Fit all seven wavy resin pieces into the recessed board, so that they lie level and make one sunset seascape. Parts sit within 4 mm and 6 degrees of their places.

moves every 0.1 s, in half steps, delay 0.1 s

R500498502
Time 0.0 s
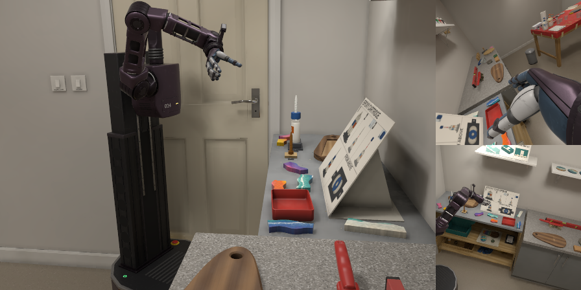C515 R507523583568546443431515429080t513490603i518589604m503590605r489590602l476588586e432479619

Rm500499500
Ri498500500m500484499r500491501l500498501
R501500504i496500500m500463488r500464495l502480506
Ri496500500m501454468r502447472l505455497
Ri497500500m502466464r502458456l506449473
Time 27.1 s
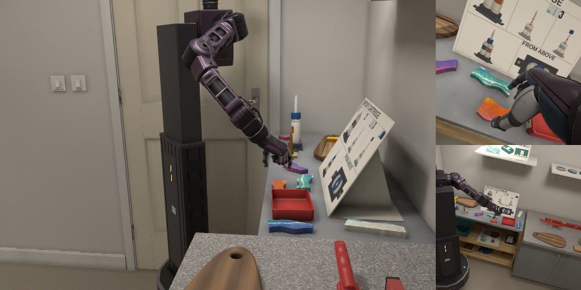C515 R542599557508596528596500470041t513502604i513576605m505536562r491534556l482532550e483514587

hold
hold
hold
hold
hold
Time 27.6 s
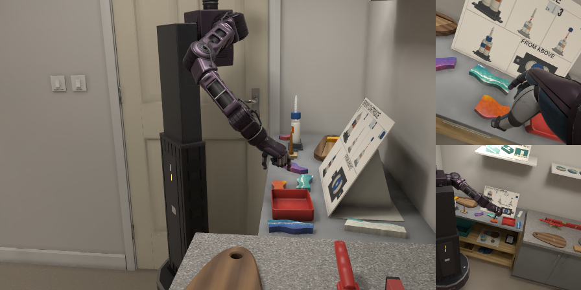C515 R542599557509596528596500471041t513502604i513576605m505536562r491534556l482532550e483514587

R505500503
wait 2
R500498502
hold
R501504504
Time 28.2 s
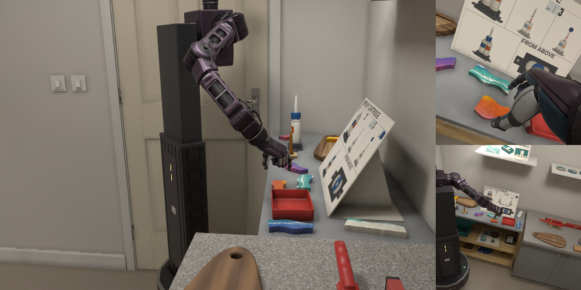C515 R543599557509596528596500471041t513502604i513576605m505536562r491534556l482532550e484514587

R503528508
R506550511
R507556515
R504550513
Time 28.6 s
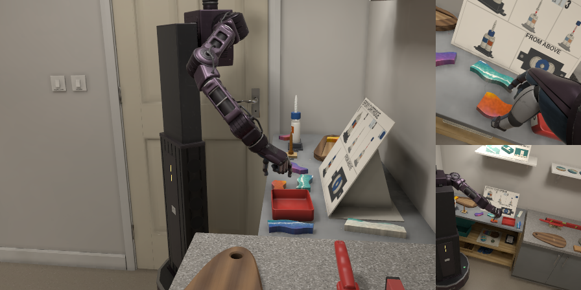C515 R544608558509596528596500471041t513502604i513576605m505536562r491534556l482532550e487521589

R502536510
R501524506i500499500
R501514504t500505500i500494500m500500499r500500499
R500508502t500501500i500499500m499500500r501500500
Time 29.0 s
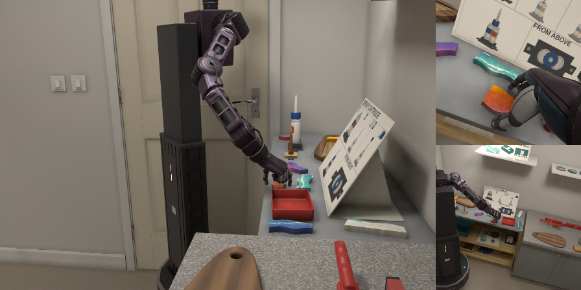C515 R544614559509596528596500471041t513503604i513576605m505536562r491534556l482532550e489526590

Rt500506500i500495500r500500499
Rt500501500i500501500m500500501r500500501
Rt500499500i500499500
Rt500510500i500488500
Ri500488500
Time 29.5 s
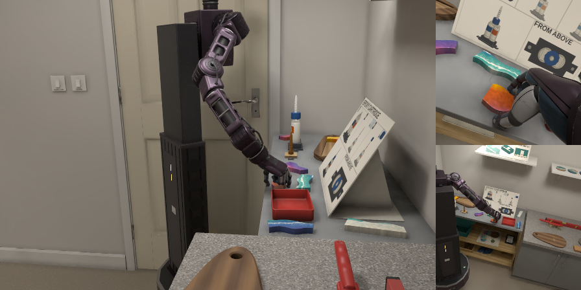C515 R544615559509596528596500471035t513506605i513572605m505536563r492534556l482532550e490527591

Rt500510500i500489500
Rt500499500i500498500
Rt500503499i501493499m500500499r500500499
Rt501509498i502488497m500500497r500500497l501501498
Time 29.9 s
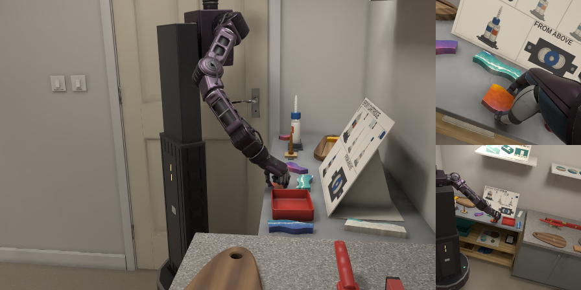C515 R544615559509596528596500471025t512512605i512563606m505536563r492534556l482532550e490527591

Rt501514498i502486497
Ri501488497m500500497r500500497l501501498
Rt501516498i501487498m500500497l501500498
Ri501487497r500500498l500500498
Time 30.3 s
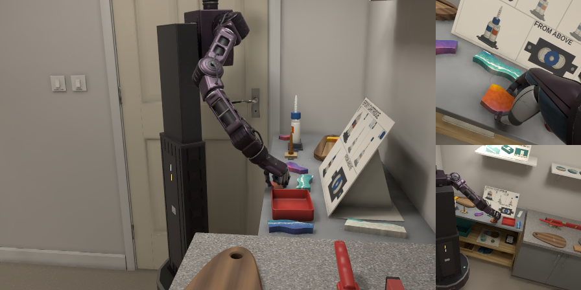C515 R544615559508596528596500471023t513513604i513561605m505537559r492534553l482533548e490527591

Rm500500497r500500498l500500498
Rt501514498i502486497r500500498l500500498
hold
R501496504m500500498r500500498l500500498
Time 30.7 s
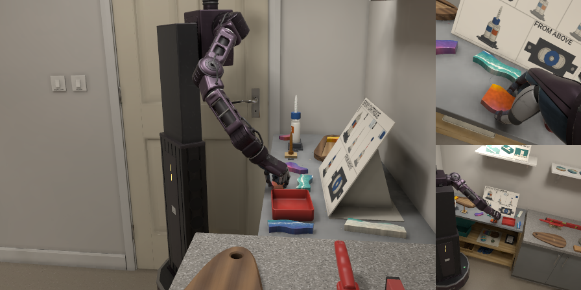C515 R544615559509596528596500471023t513514605i513561605m505537556r492534551l482533545e490527591

R501492504
R500484502
R500476502m500501498r500501499l500501499
R508466509500496500500
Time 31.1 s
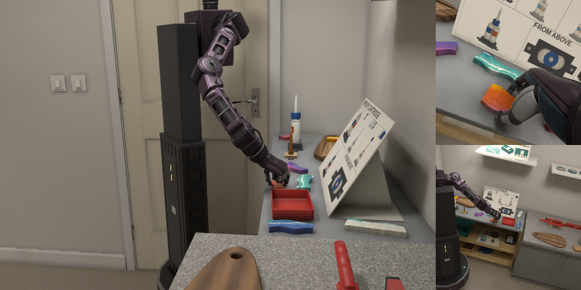C515 R544613559508596528596500471023t513514605i513561605m505537554r492534549l482533544e488525590

R514458520500494500500
R527452538500488502500
R538450556500482502500i501486497r499501499l500501500
R551448571500476502500
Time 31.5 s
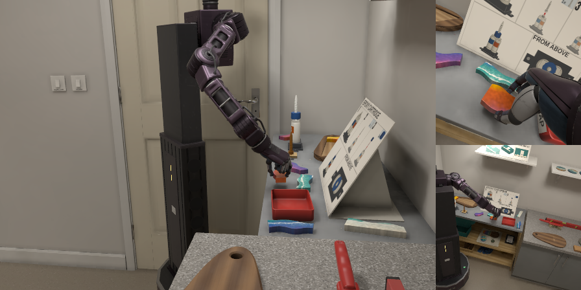C515 R547604564506596528597501477023t513514605i513561605m505538552r492534548l482534543e486514586

R558448579500472502500
R563452585500470502500
R563456587500468502500
R564460591500466502500
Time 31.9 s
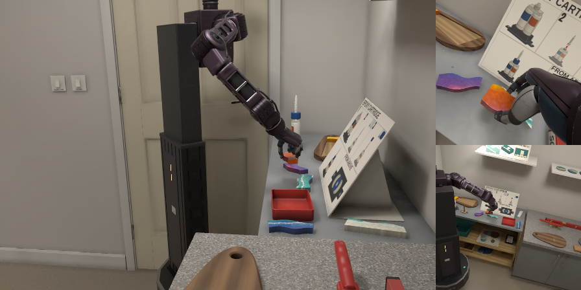C515 R559594580499596528600502497023t513514605i512561605m505538552r491535547l482535543e496501579

R566464590500466502500
R566470592500466502500
R566474592500466502500
R566478592500464502500
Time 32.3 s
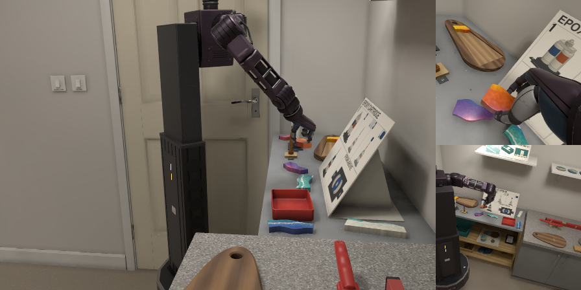C515 R571587596491596527598504518023t513514605i512561605m505538552r491535547l482535543e510494576

R567482594500462502500
R567486596500462502500e602498517
R565492596500462502500
R565496596500462500500
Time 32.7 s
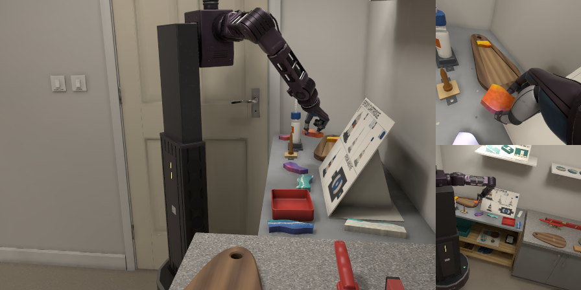C515 R585584615483596524590505544023t513514605i512561605m505538552r491535547l482535543e532491578

R565500596500462498500
R563504597500462498500
R563508597502462500500
R561514597502464500500
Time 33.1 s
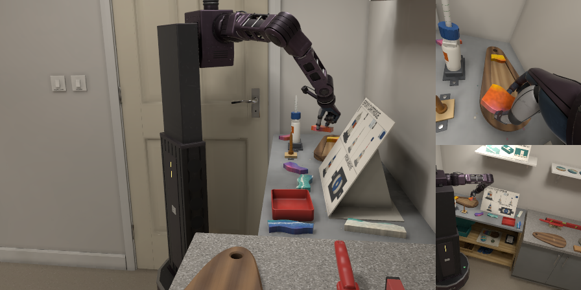C515 R600585637476596517572505570023t513514605i512561605m505538552r491535547l482535543e558496589

R559520595502464498500
R557526594502464498500
R554530592504466497500
R548534589504470497500
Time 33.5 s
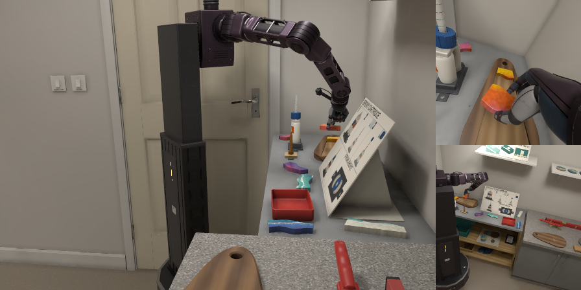C515 R611589654473595513553504584023t513514605i512561605m505538552r491535547l482535543e571502602

R542538580504474497500
R531538562504480497500
R519538541504486497500
R510528523502492498500
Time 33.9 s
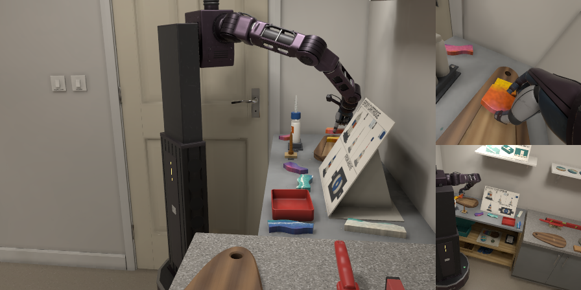C515 R621597670471595510536501593023t513514605i512561605m505538552r491535547l482535543e581513621

R502512510
hold
hold
R498498500
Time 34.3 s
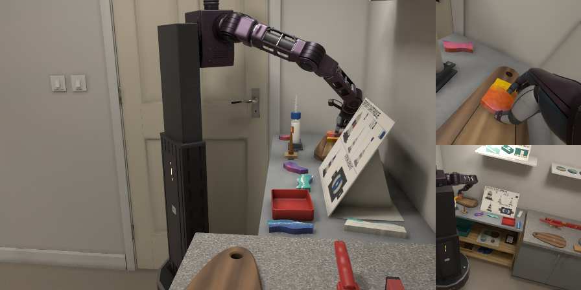C515 R622601673472595510532500595023t513514605i512561605m505538552r491535547l482535543e582518627

hold
R498502500
R498520500
R496536503
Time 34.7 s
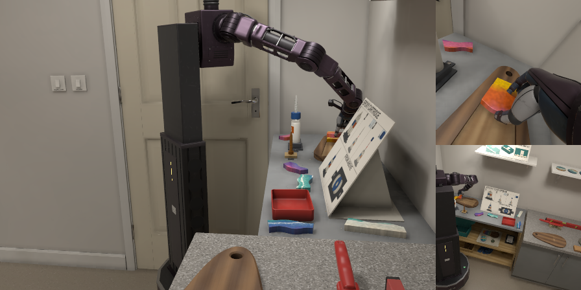C515 R622602673472595510533500595023t513514605i512561605m505538552r491535547l482535543e582519628

R496540503
R498532502
R498522500
R496514501t500510498i501490498r500501500
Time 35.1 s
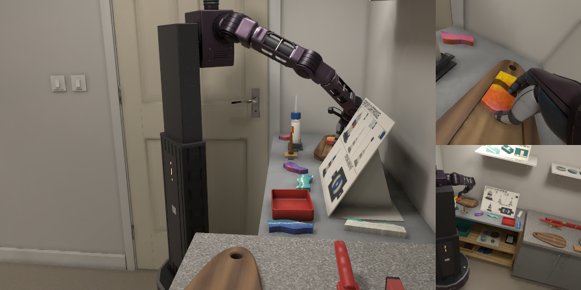C515 R622609674472595510532500595023t513514605i512561605m505538552r491535547l482535543e581525633

R496508501t500503500i500497500r500501500
Rt500499500i500501500r500499500
Rt500497500i500503500r500499500
Rt500495500i500506500
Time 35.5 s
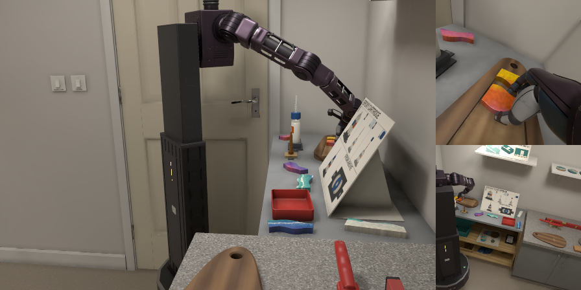C515 R622611673472595510532500595026t513512605i512563605m505538552r491535547l482535543e580527635

Rt500493500i500509500m500499504r500499503l500500502
Rt500497500i500506500m500498506l500498504
Rt500500499m500499506r500501504l501498505
R498496500502500498500t500502500m500500505r500500505
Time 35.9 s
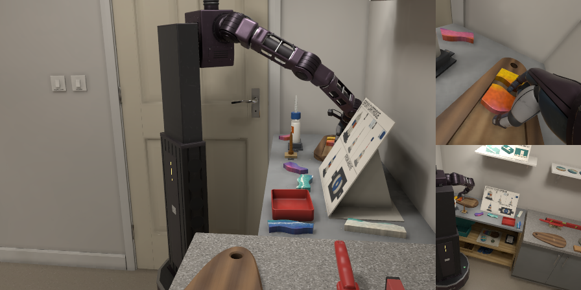C515 R622611674472595510532500595033t512507604i512571605m505536558r491534551l482534547e580527635

R498494500513500496500i501500500m500501504
R496490499525500492500l500500501
R495490497531500489500r500500501l500500501
R495490497527500489500r500500501l500500501
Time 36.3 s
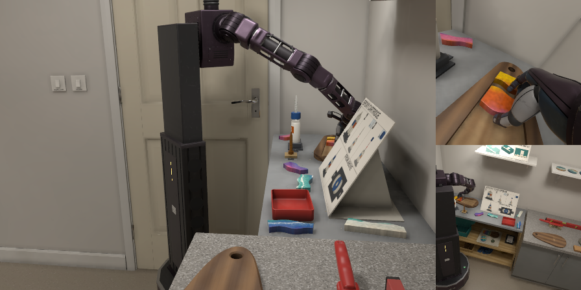C515 R622610674476595521532487594033t513508605i513571605m505537562r491534555l482533549e579529633

R497494509517500495500
R499498518
R502498522
R501498520
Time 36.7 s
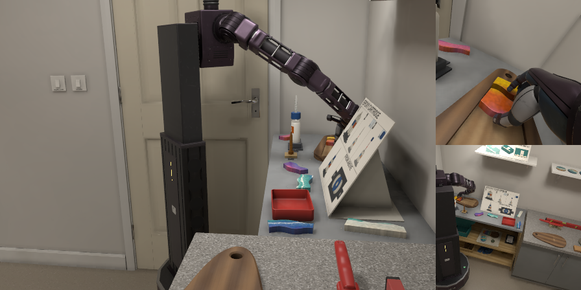C515 R622609676479593531532476592033t513508605i513571605m505537562r491534555l482533549e577532634

R501498516
R500500514
R500498510
R497498509
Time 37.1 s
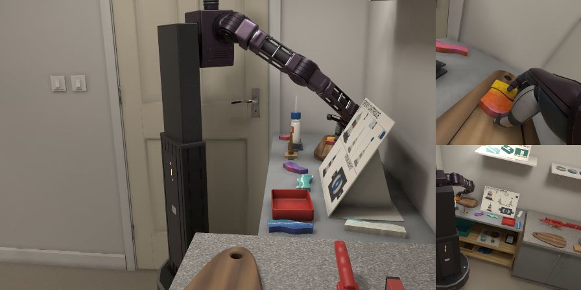C515 R623609679479593531532476592033t512508605i513571605m505537562r491534555l482533549e577532637

hold
hold
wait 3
R494498501
hold
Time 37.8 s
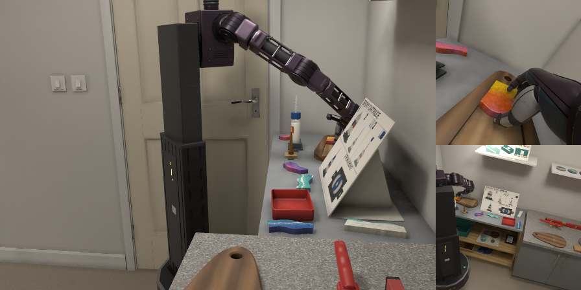C515 R623609679479593531532476592033t512508605i513571606m505537562r491534555l482533549e577532636

hold
hold
R495494497
R495488495
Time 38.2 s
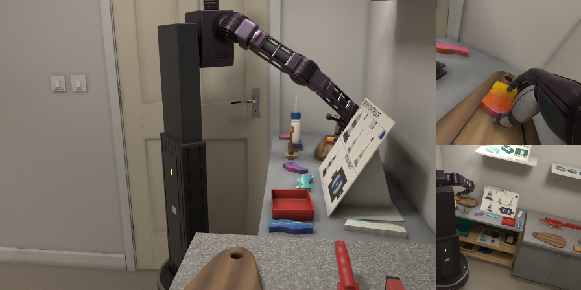C515 R623609679479593531532477592033t512508605i513571606m505537562r491534555l482533549e577532635

R497476494
R496464499
R493460507500496500500
R488464514498488500500
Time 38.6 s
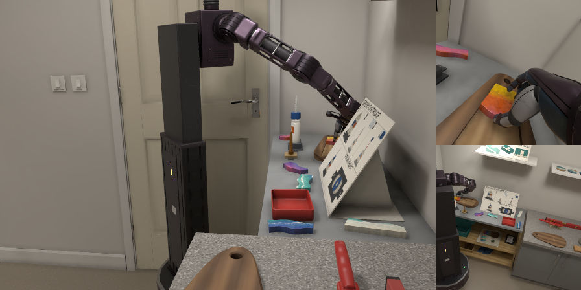C515 R622604678479593531532477592033t512508605i513571606m505537562r491534555l482533549e578528629

R482476525496480501500
R474484537494476501500
R464492551494470501500e518484532
R455496560492468499500
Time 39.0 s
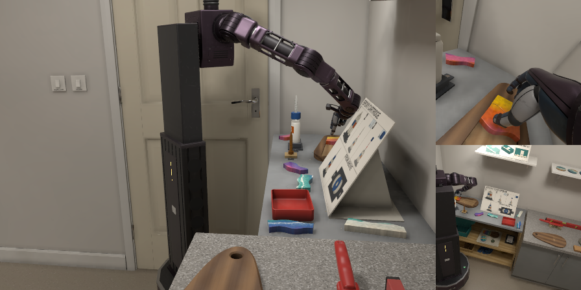C515 R618599684475594524518480596033t512508605i513571606m505537562r491534555l482533549e581522630

R449500568490466500500
R442502575490464500500
R436500580490464500500
R436500578490464500500
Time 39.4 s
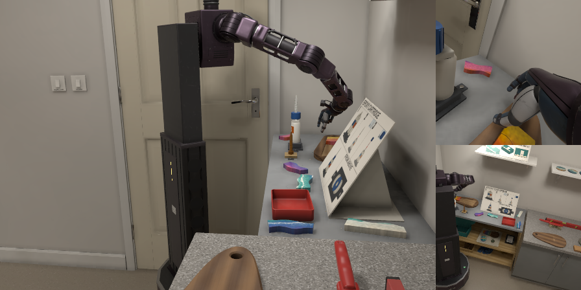C515 R609599696471595513496485599033t512508605i513571605m505537562r491534555l482533549e584521638

R434496578490464500500
R436494576489466498500
R437490574489466496500
R442488565491466497500
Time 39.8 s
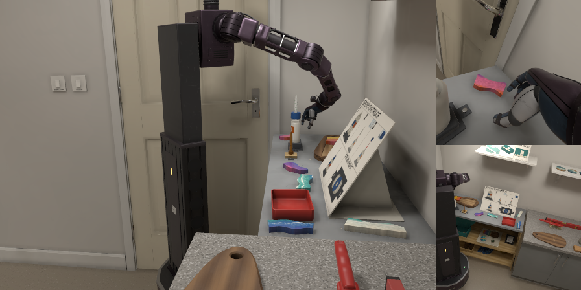C515 R594599714470595496468494594033t512508605i513571605m505537562r491534555l482533549e587518655

R451490555493468497500
R461494543495472497500
R471504529498478498500
R479514520498486498500
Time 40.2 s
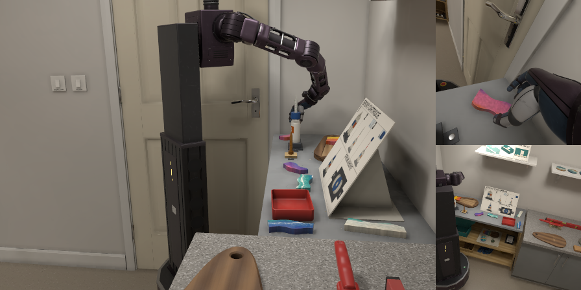C515 R585598724475596486448499585033t512508605i513571605m505537562r491534555l482533549e586518667

R490512510498494498500
hold
hold
R491524497500498500500
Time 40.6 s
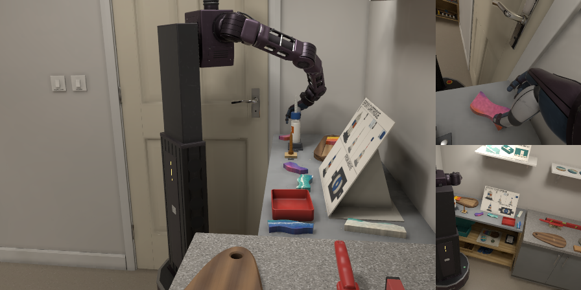C515 R584600726476596483444500583033t512508605i513571605m505537562r491534555l482533549e585519669

R487550494
R485560492
R487550494
R491538495
